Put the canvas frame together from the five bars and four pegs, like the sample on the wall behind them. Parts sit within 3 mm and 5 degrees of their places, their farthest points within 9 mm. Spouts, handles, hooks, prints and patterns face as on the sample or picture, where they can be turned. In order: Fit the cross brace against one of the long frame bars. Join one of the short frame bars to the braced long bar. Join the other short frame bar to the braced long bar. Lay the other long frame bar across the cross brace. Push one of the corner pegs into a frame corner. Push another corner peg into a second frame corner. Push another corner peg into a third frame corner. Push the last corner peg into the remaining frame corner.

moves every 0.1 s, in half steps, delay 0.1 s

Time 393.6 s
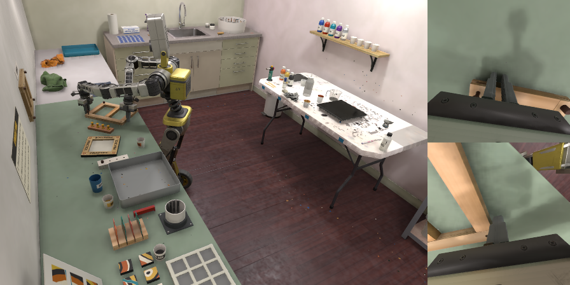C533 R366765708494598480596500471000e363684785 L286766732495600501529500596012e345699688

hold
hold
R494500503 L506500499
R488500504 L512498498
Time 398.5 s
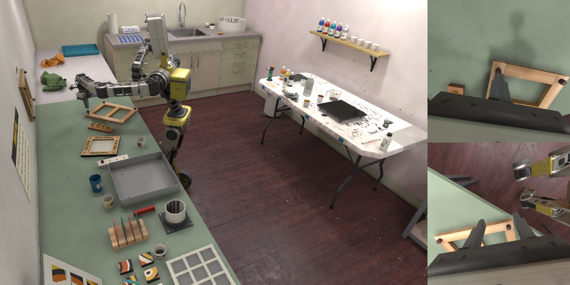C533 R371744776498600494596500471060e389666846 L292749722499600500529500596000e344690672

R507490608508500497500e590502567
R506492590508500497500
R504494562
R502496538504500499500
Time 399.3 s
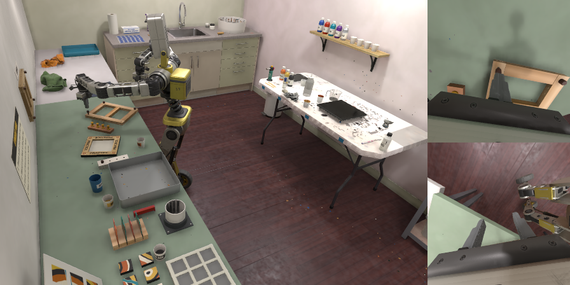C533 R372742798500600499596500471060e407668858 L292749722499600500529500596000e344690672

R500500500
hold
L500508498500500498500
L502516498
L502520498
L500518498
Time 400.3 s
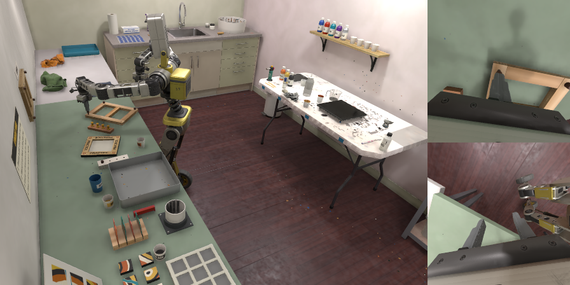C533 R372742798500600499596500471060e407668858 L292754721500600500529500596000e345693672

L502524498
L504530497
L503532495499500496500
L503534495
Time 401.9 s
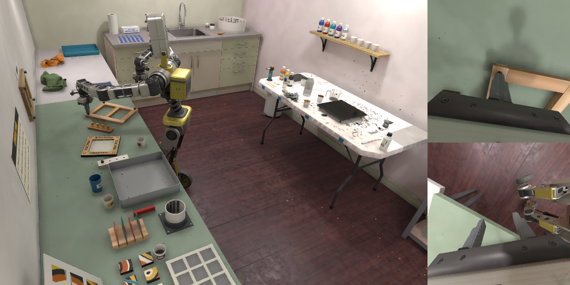C533 R372742798500600499596500471060e407668858 L292758721501600499529501596000e345695673

hold
hold
L500500500500500498532
L500492500
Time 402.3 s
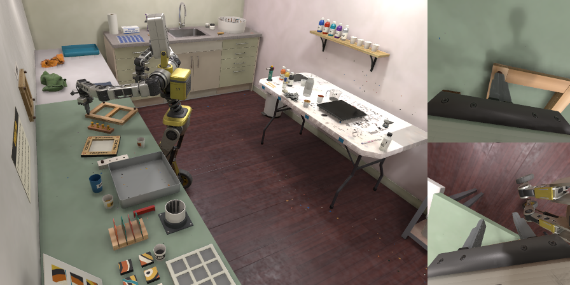C533 R372742798499600499596500471060e407668858 L292758721500600499529501596000e345695673

L500480500e499484496
L501468496e498478490
L511460480e505480467
L522458458e511482442
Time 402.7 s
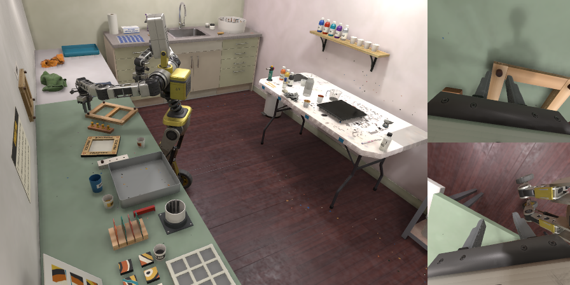C533 R372742798500600499596500471060e407668858 L292753720501600499529500596032e345692670

L535472426e522484409
L549492401e533492391
L555500390e548496385
L557500388
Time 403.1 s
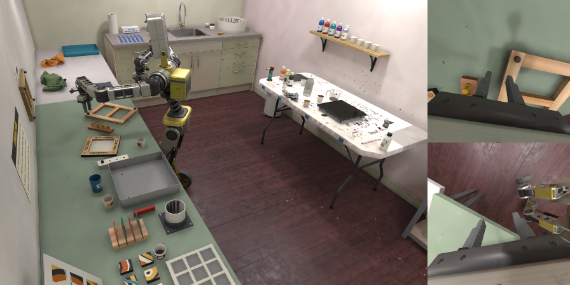C533 R372742798500600499596500471060e407668858 L301749703500600499529501596032e352689648

L557500388
L555502388
L555500388
L557500388
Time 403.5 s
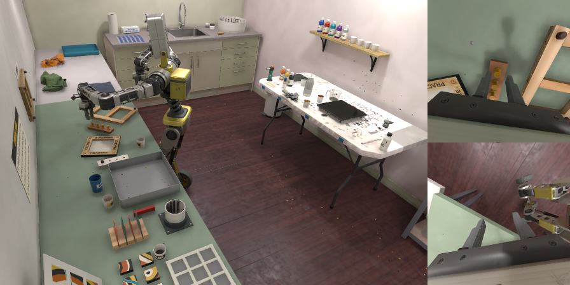C533 R372742798500600499596500471060e407668858 L313748679500600499529500596032e368689628

L555500388
L555500388
L555500390
L555500390500500500500
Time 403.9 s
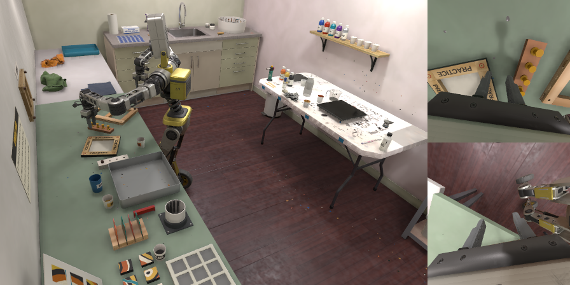C533 R372742798500600499596500471060e407668858 L325748654501600500529500596032e388687614

L555500390
L555500388
L555500388
L553500388e577492488
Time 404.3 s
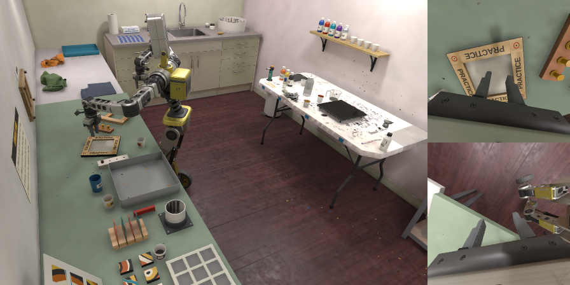C533 R372742798500600499596500471060e407668858 L337748630500600500529500596032e408683609

L555500388e572498492
L555500390
L555500390
L553502390
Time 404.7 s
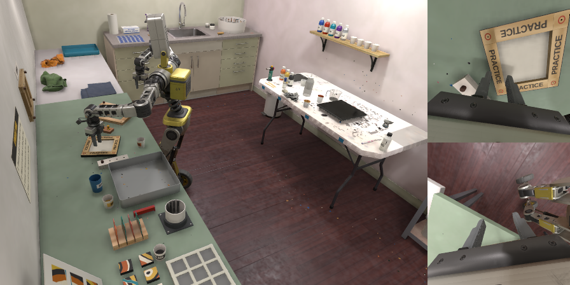C533 R372742798500600499596500471060e407668858 L349748606500600500529500596032e422682608

L547506401
L540510419
L529512443
L517510467
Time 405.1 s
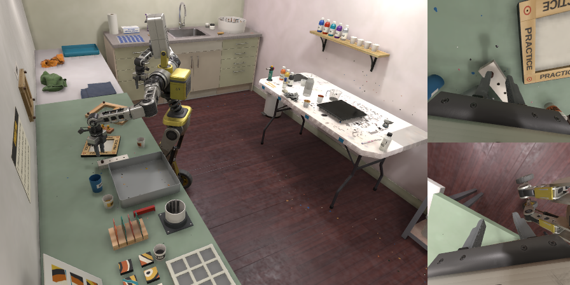C533 R372742798500600499596500471060e407668858 L359750586500600500528500596032e426681608

L508504485
hold
hold
hold
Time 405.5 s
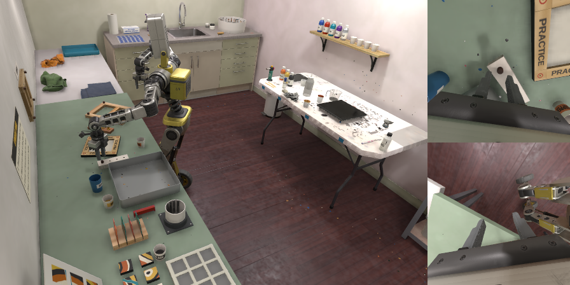C533 R372742798500600499596500471060e407668858 L361750583500600500529500596032e427681608

hold
L498510502
L499522504
L499532504e496510499
L498534502
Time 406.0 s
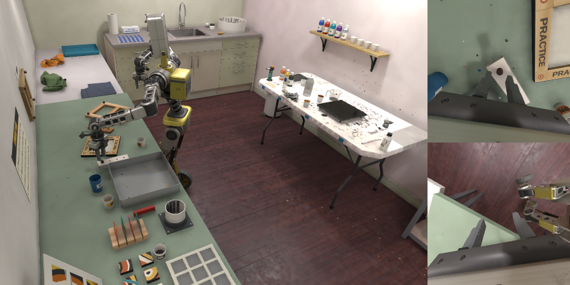C533 R372742798500600499596500471060e407668858 L361754584501600500529500596032e426682608

L498528500
L500522502
hold
L500504500
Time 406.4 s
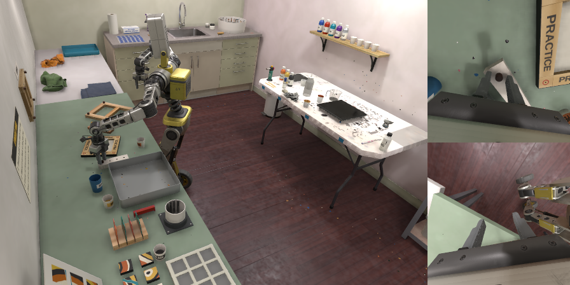C533 R372742798500600499596500471060e407668858 L360759584501600500529500596032e425683608

hold
hold
L502500500500500502468
hold
hold
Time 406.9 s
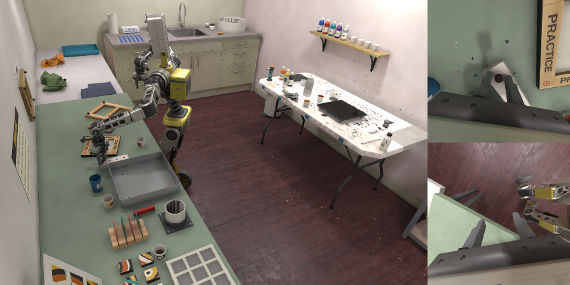C533 R372742798500600499596500471060e407668858 L360760584500600500529500596014e425683608

hold
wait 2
L500492500
L498482500
L500472500
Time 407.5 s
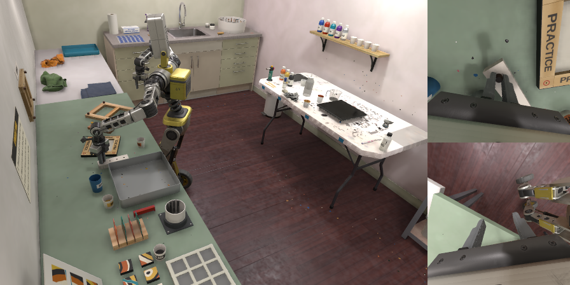C533 R372742798500600499596500471060e407668858 L360758584500600500529500596014e426682608

L499464504
L495454521
L489448546
L484456578
